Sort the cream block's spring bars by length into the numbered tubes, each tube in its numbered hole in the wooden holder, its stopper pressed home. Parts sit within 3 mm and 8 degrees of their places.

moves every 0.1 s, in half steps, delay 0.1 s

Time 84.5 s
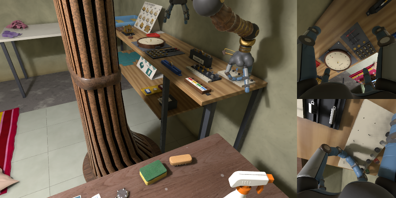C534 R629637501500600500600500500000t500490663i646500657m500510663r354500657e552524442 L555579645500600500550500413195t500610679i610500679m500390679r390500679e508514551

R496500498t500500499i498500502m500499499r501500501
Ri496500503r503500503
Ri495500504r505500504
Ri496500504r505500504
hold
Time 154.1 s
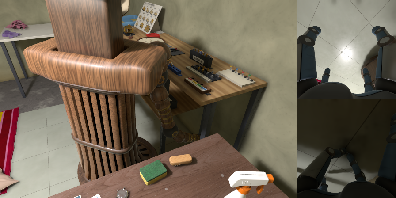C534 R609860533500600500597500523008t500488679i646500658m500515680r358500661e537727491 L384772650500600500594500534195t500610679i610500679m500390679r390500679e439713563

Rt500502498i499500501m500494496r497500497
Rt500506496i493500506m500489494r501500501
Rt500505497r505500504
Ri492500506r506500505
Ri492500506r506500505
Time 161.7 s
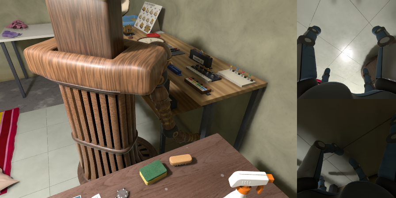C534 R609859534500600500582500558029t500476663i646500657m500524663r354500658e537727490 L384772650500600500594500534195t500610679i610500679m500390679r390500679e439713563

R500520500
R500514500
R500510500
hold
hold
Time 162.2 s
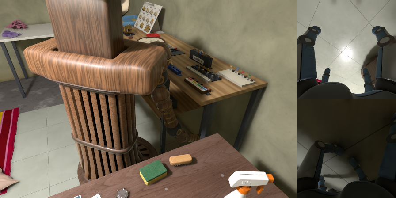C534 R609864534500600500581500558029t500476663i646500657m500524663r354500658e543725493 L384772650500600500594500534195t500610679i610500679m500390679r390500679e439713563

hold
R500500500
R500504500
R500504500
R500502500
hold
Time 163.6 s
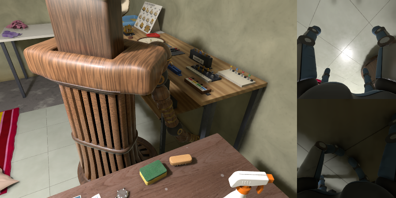C534 R609865534500600500581500558023t500479662i644500659m500521661r356500660e544724494 L384772650500600500594500534195t500610679i610500679m500390679r390500679e439713563

Ri492500506r508500506
Ri492500506r508500506
Ri492500506m500497499r508500506
Rr508500506
Rr507500505
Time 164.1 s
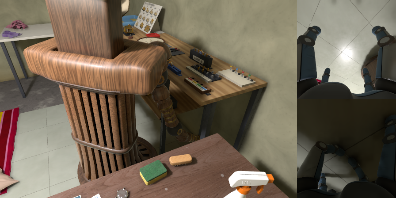C534 R610865535500600500581500558022t500479662i637500665m500520662r362500665e544724494 L384772650500600500594500534195t500610679i610500679m500390679r390500679e439713563

hold
hold
R498498499
R498494499
R498490499
R500486500
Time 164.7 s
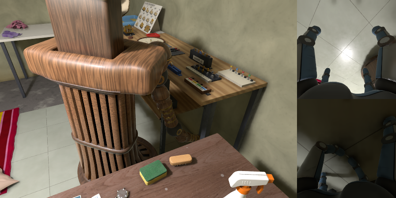C534 R609864534500600500581500558021t500479662i634500668m500520662r366500667e543725493 L384772650500600500594500534195t500610679i610500679m500390679r390500679e439713563

R501482498t500502499i497500502m500496498r504500502
R500482500
Ri498500501r503500502
R500496500
hold
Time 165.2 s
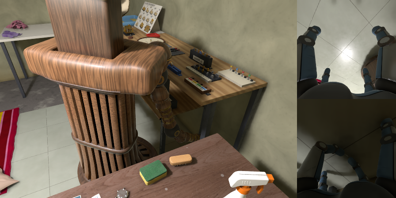C534 R609861534500600500581500558021t500479663i629500670m500520662r371500670e540726492 L384772650500600500594500534195t500610679i610500679m500390679r390500679e439713563

Rt500503498i498500501r502500501
R501496498
R499486497500496500500
R496476494500492500500
R493468488500488500500
R490462484500484500500
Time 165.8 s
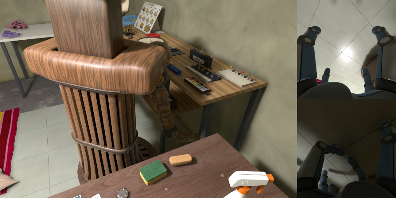C534 R609857533500600500579500562021t500479663i627500671m500520662r374500672e537727490 L384772650500600500594500534195t500610679i610500679m500390679r390500679e439713563

R486460482500482500500
R483464479500478500500
R478470472498472499500
R469474468498470499500
R463480465500468500500
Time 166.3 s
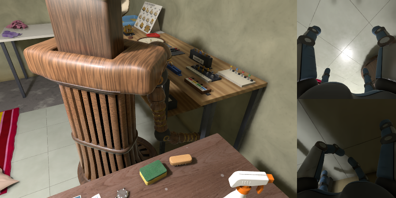C534 R604848527500600500563500577021t500479663i627500671m500520662r374500672e523730486 L384772650500600500594500534195t500610679i610500679m500390679r390500679e439713563

R462488462500466500500
R462492462500468500500
R465492466498470499500
R474492475498478499500
R482494483500486500500
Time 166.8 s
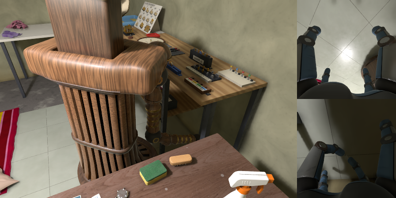C534 R595845518500600500538500593021t500479663i627500671m500520662r374500672e507731483 L384772650500600500594500534195t500610679i610500679m500390679r390500679e439713563

R491496491500492500500
hold
hold
hold
R500500500
B498503500
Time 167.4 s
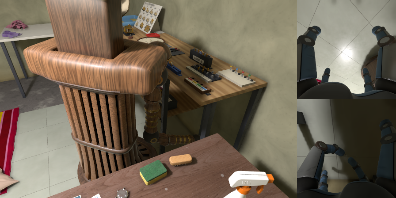C534 R593844516500600500533500594021t500479663i627500671m500520662r374500672e504731483 L384772650500600500594500534195t500610679i610500679m500390679r390500679e439713563

B492510500
B483520500
B475531500
B469539501
B464544501
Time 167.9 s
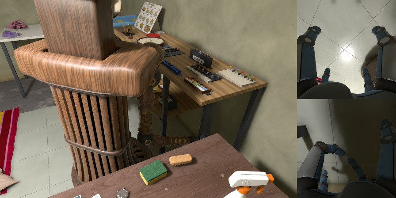C534 R580844512500600500533500594021t500479663i627500671m500520662r374500672e494731479 L372772646500600500594500534195t500610679i610500679m500390679r390500679e429713560

B462547500
B462547500
B464544501
B468539501
B474532500
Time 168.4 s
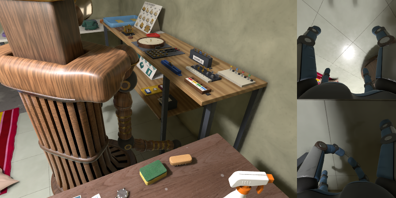C534 R550844502500600500533500594021t500479663i627500671m500520662r374500672e464731469 L341772635500600500594500535195t500610679i610500679m500390679r390500679e399713549

B481523500
B490513500
hold
R500502500499500502500
hold
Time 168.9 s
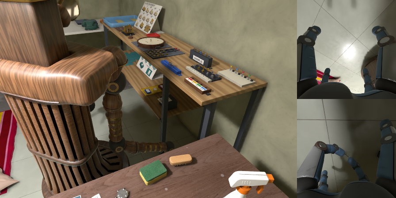C534 R539844498500600500533500594021t500479663i627500671m500520662r374500672e451731464 L330773632500600500594500534195t500610679i610500679m500390679r390500679e385713545

hold
hold
hold
hold
hold
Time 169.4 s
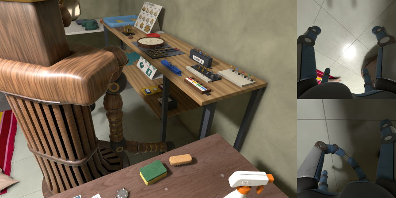C534 R539844498500600500533500594021t500479663i627500671m500520662r374500672e451731464 L331772632500600500594500534195t500610679i610500679m500390679r390500679e386713545

R500498500 L500498500
R500492500e502494501 L500492500e500492500
R500484500e502484501 L500484500e500484500
R500476500e502476501 L498476499e500476500
R500468500e503468499 L499468497e500468500
R500460500e503462499 L501460498e500460500
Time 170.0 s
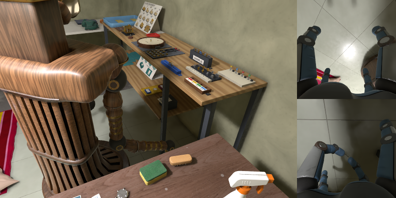C534 R540840498500600500533500594021t500479663i627500671m500520662r374500672e451728464 L330768632500600500594500534195t500610679i610500679m500390679r390500679e386710545

R500454500e500458500 L500454500e501458503
R501448498e496460500 L498450499e500458504
R500450500e497460501 L498452499e501458503
R500454500e500460500 L500454500e501458503
R500462500e503460499 L500460500e500460500
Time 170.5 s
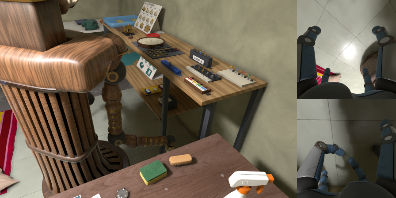C534 R539827498500600500533500594021t500479663i627500671m500520662r374500672e450717464 L330756632500600500594500534195t500610679i610500679m500390679r390500679e386699545

R500462500e503460499 L500460500e500460500
R500458500e502460501 L500458500e500460500
R500460500e502460501 L500460500e500460500
R500460500e502460501 L499460497e500460500
R500458500e502460501 L499460497e500458500
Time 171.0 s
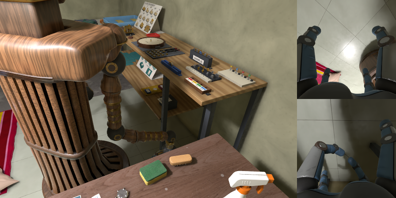C534 R539817498500600500533500594021t500479663i627500671m500520662r374500672e450706464 L331745632500600500594500534195t500610679i610500679m500390679r390500679e386688545

R500456500e500458500 L498458499e501458503
R498460499e503460499 L500458500e499458502
R500458500e501460498 L500456500e499458502
R500458500e502460501 L500458500e499458502
R501460498e502460501 L498460499e500458500
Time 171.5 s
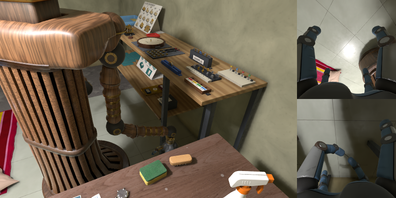C534 R540805498500600500533500594021t500479663i627500671m500520662r374500672e450694464 L331733632500600500594500534195t500610679i610500679m500390679r390500679e386677545

R499458497e502460501 L499460497e500458500
R500458500e502460501 L501460498e500458500
R500458500e502460501 L500458500e499458502
R500460500e503460499 L498460499e499460502
R500460500e503460499 L498460499e499460502
